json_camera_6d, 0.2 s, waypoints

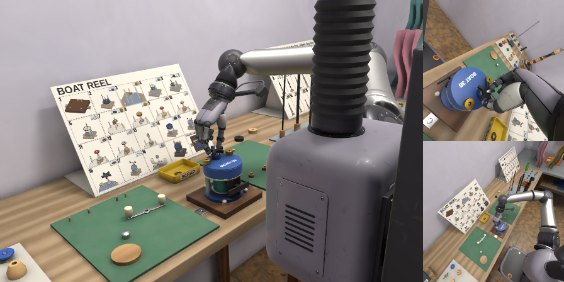R 5 15 842, 7 93 36, -68 30 -67, 13, tips 11 22 104, 12 57 105, 5 37 62, -9 34 55. Base. Camera 429, -5 -94 -35
{"arm": {"position": [0.005, 0.015, 0.842], "rotation": [0.730, 0.199, -0.654, -0.681, 0.304, -0.667], "gripper": 0.013, "thumb": [0.011, 0.022, 0.104], "index": [0.012, 0.057, 0.105], "middle": [0.005, 0.037, 0.062], "ring": [-0.009, 0.034, 0.055]}, "base": [0.000, 0.000, 0.000]}

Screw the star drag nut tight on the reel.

{"arm": {"position": [0.009, 0.015, 0.841], "rotation": [-0.058, 0.353, -0.934, -0.996, 0.036, 0.076], "gripper": 0.008, "thumb": [0.013, 0.027, 0.103], "index": [0.013, 0.053, 0.104], "middle": [0.005, 0.037, 0.062], "ring": [-0.009, 0.034, 0.054]}, "base": [0.000, 0.001, 0.000]}
